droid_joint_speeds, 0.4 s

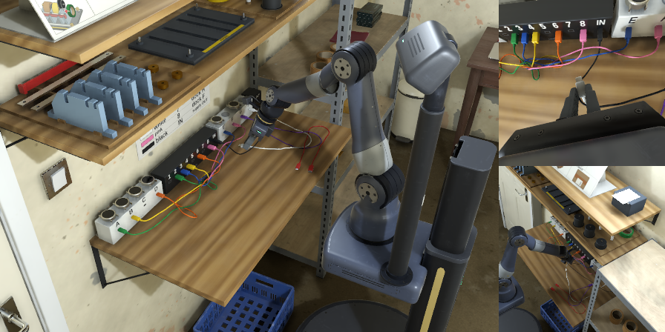R joints 16 26 97 27 35 -52, 546 -81 1016, 46 14 -88, 29 -96 0, 16. Torso joints 528. Base. Camera -216 1256 2085, 39 -69 -60, -88 -48 -1

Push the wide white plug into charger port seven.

[-0.43, 0.43, -0.56, -0.88, -0.15, 1.69, 1.00, 0.000, 0.000, 0.000, 0.000]
